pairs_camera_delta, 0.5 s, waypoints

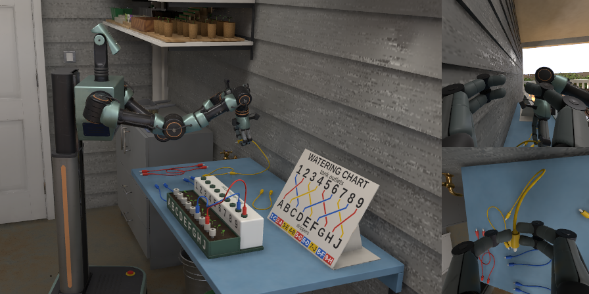R 95 -20 2431, 2 83 56, 44 50 -75, 6, tips 0 -13 129, 12 9 130, -12 11 130. L 97 -270 2509, 46 -17 -87, -85 20 -49, 27, tips 0 23 130, 12 -22 131, -12 -22 131. Base. Camera 842, 2 -96 -28

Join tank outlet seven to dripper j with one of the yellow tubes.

R: position x=+15 y=-165 z=-61 rotation rx=+15.7 ry=-14.2 rz=-25.1 grip=-6 thumb thumb_x=+0 thumb_y=+12 thumb_z=-8 index index_x=+0 index_y=-11 index_z=-6 middle middle_x=+0 middle_y=-12 middle_z=-6 | L: position x=+7 y=+112 z=+4 rotation rx=+14.3 ry=+2.8 rz=+9.4 grip=+1 thumb thumb_x=+0 thumb_y=+0 thumb_z=+0 index index_x=+0 index_y=-1 index_z=+0 middle middle_x=+0 middle_y=-1 middle_z=+0 | base forward=+0 left=+0 turn_left=+0.0
